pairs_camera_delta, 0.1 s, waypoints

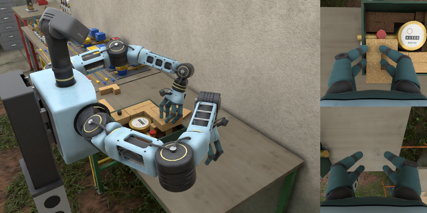R 162 173 1037, 3 85 53, 54 43 -72, 44, tips 19 -31 131, 19 30 131, -19 30 131, -19 -31 131. L 33 50 1266, -32 90 29, -55 -43 72, 22, tips 19 19 131, 19 -19 131, -19 -23 132, -19 23 132. Base. Camera 1660, -3 -85 -53

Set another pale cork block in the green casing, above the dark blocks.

R: position x=+0 y=+1 z=+0 rotation rx=+0.0 ry=-0.5 rz=-0.2 grip=+1 index index_x=+0 index_y=+0 index_z=+0 middle middle_x=+0 middle_y=-1 middle_z=+0 ring ring_x=+0 ring_y=+1 ring_z=-1 | L: position x=+1 y=+0 z=-1 rotation rx=+0.2 ry=+0.4 rz=+0.4 grip=+1 index index_x=+0 index_y=+0 index_z=+0 middle middle_x=+0 middle_y=+39 middle_z=-21 ring ring_x=+0 ring_y=-40 ring_z=-20 | base forward=-2 left=-10 turn_left=+0.0
